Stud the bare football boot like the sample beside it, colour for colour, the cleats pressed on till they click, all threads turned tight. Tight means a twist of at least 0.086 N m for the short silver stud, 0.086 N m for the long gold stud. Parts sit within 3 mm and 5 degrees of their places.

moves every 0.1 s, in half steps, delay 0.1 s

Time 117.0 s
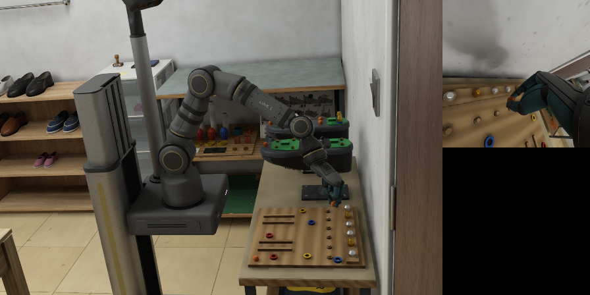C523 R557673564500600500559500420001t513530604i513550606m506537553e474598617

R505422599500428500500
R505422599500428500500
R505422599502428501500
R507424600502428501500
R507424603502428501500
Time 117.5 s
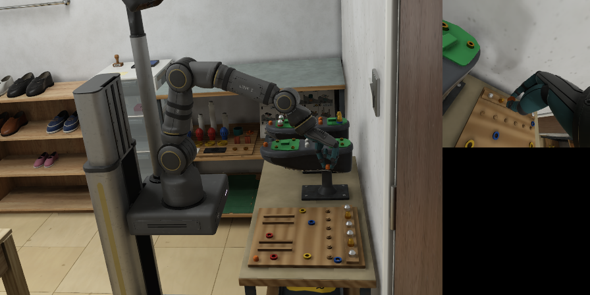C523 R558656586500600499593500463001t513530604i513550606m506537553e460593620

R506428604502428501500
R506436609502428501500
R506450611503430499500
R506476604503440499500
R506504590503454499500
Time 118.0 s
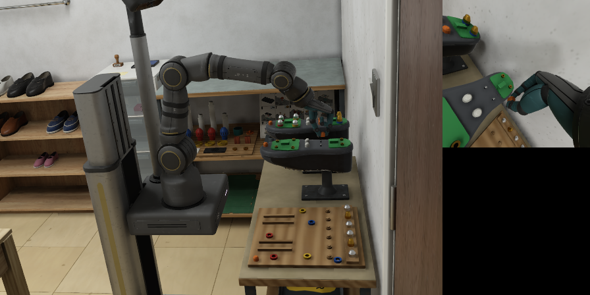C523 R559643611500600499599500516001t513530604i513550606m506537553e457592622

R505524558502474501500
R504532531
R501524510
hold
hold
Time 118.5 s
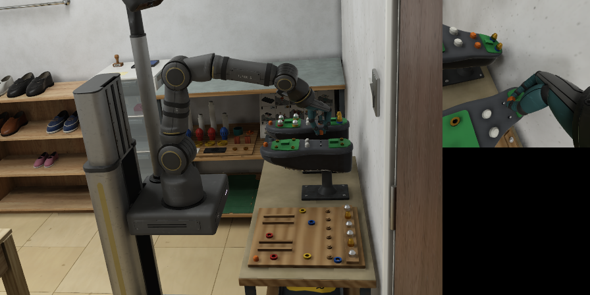C523 R559648619500600500596500527001t513530604i513550606m506537553e458593622

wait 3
R501500498
hold
hold
R501506498
R501510498
R501516498
R501518498
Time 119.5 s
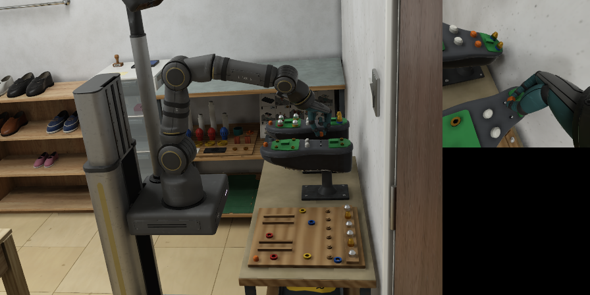C523 R559649619500600500596500527001t513530604i513550606m506537553e459593622

R501518498
R501514498
R501510498
R500508500
R500506500t502512496i502487496m500501499
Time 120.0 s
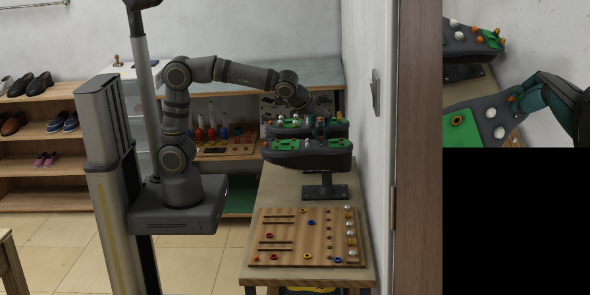C523 R560652619500600500596500527001t513530604i513550606m506537553e459593622

R500506500
hold
hold
hold
hold
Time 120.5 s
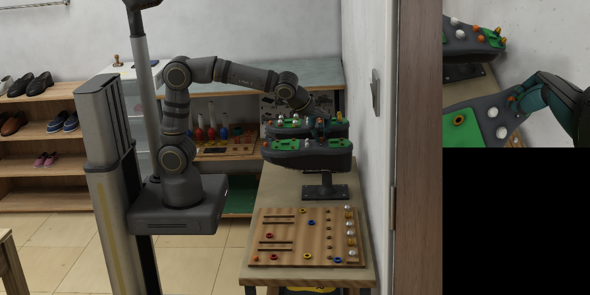C523 R559653619500600500596500527002t514529604i513550606m506538552e459593622

hold
R501502498t502516494i503485494
R501504498t501513496i502488496
Rt500504499i500496499
Rt500499500i499501500
Rt500499500i499502500
Rt500498500i500502500
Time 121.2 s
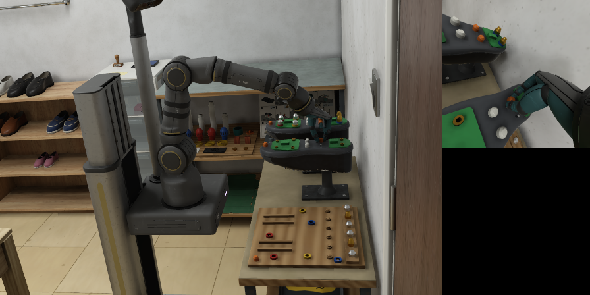C523 R559654619500600500596500527003t513528605i513550606m506538552e459593622

Rt500498500i499503500
Rt500497500i499505500
hold
Rt500499499i499505500
Rt500501499i499504500
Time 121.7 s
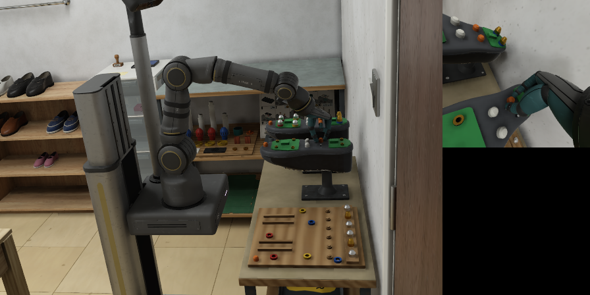C523 R559654619500600500596500527009t513524605i513553605m506538552e459593622

Rt500501500
R501498498i499503500
R501494498
R503486499i500501501
R504480501t499502500i500497500m499498510
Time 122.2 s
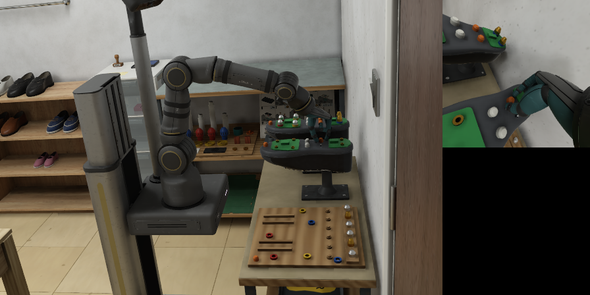C523 R559653619500600500596500527010t513525604i512557605m506538552e459593622

R504482501t500505500i501494500
R504488501i501492499
Rt500504500i501493500
Rt500504500i501494500m500501501
R501502498t499504500i500495500
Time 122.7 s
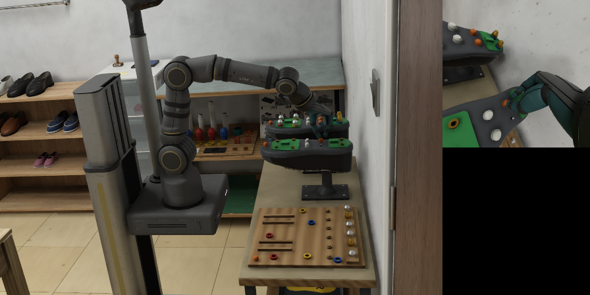C523 R560650619500600500596500527000t513530605i513549606m505536562e459593622

R501504498t500504500i501494500
R499508497t500505500i501494499
R498512499t500501499i500497499
R498518499t501506497i501493497m500500499
R498524499m500500498
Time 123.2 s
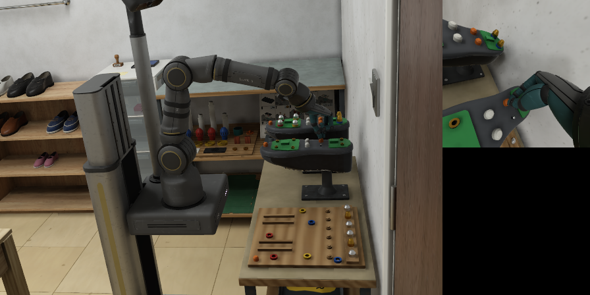C523 R560651619501600500596500527000t513534604i514544605m505537562e459593622

R498528499t501506498m500500497
R501530498
R501530498m500500498
hold
hold
R503532499
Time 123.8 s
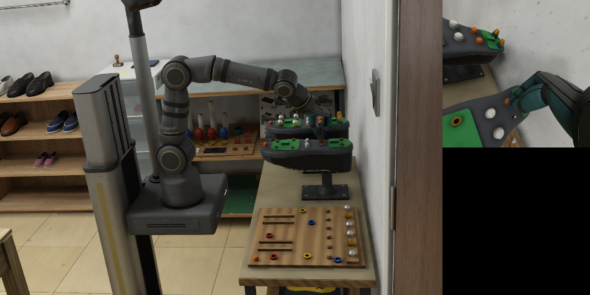C523 R560652619501600500596499527000t512535603i514544605m505537559e459593622

R503534499
R500534500
R499534502
R497534501
R497534498
R501534496
hold
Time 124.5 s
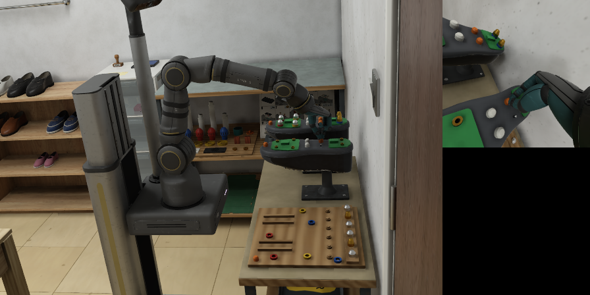C523 R559652619502600500596499527000t512536603i514545605m505537559e459593622

hold
R503534499
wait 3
R499514497t501503499i501495498
R497494491t501496501i500501500m500500501
R482472469501508503500t500489501i499509500m500500502
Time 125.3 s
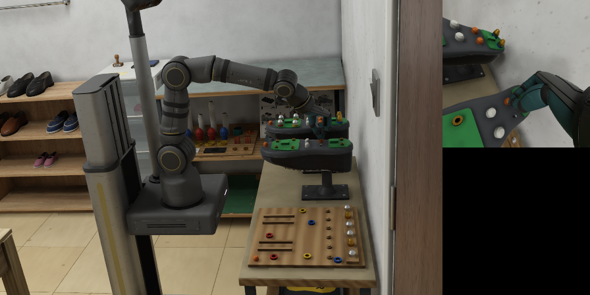C523 R559651618500600500596500527000t513536603i514545605m505537559e459593622

R462456442500514500500t500486501i499511500
R445464416500520500500t500489501i499511500m500500502
R436490401500522500500i499506500m500500502
R431514393502524501500
R431528393500524500500
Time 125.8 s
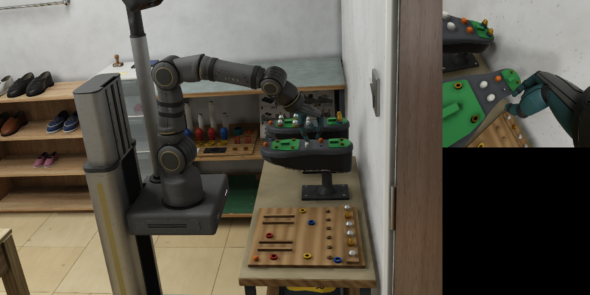C523 R548647601500600500599500513011t513522605i513556605m505537562e450592623

R433538394499524502500
R433544397499524502500
R433546397499524502500
R433548397500524500500
R433548397500522500500
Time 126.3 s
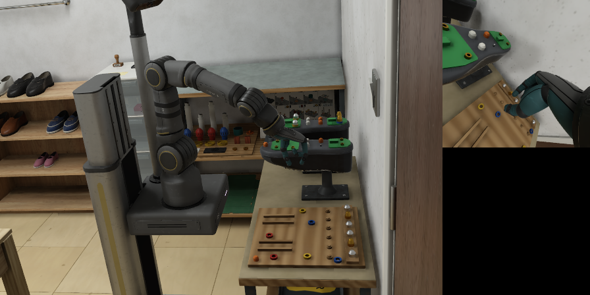C523 R532656577500600500600500494012t513522605i513556605m505537562e446592623

R435548398500522500500
R435548398499524502500
R435550398499524502500
R433550397499524502500
R433550397500524500500
